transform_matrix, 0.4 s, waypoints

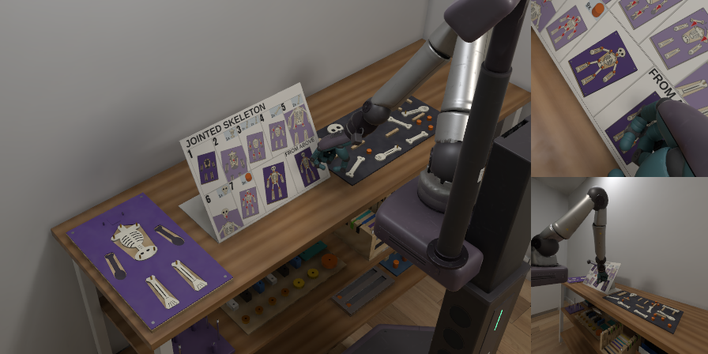R 428 15 86, -11 10 -99, 87 50 -5, 11, tips 18 29 106, 18 65 107, 7 43 74, -10 40 66, -22 39 60. Base. Camera -555 1116 1364, 56 -49 -66, -66 -75 0
matrix: -0.488 0.866 -0.110 0.428 0.862 0.498 0.096 0.015 0.138 -0.048 -0.989 0.086; gripper: 0.011; thumb: 0.018 0.029 0.106; index: 0.018 0.065 0.107; middle: 0.007 0.043 0.074; ring: -0.010 0.040 0.066; little: -0.022 0.039 0.060
base: 0.000 0.000 0.000

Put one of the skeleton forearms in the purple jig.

matrix: -0.211 0.974 -0.082 0.448 0.973 0.217 0.074 -0.153 0.090 -0.065 -0.994 0.076; gripper: 0.010; index: 0.018 0.064 0.107; middle: 0.007 0.043 0.075; little: -0.021 0.039 0.060
